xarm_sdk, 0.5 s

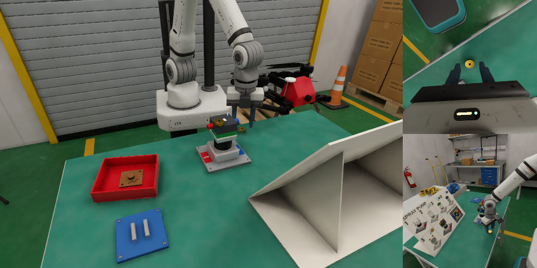R 421 165 36, 1 0 -100, 30 96 0, 44. Camera 1066 -76 445, -82 13 -55, 17 99 -3
arm.set_servo_cartesian([420.9, 164.6, 35.5, 179.8, 0.5, 162.8])
arm.set_gripper_position(343)

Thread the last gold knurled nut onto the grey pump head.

arm.set_servo_cartesian([420.6, 164.5, 15.9, 179.7, 0.5, 162.8])
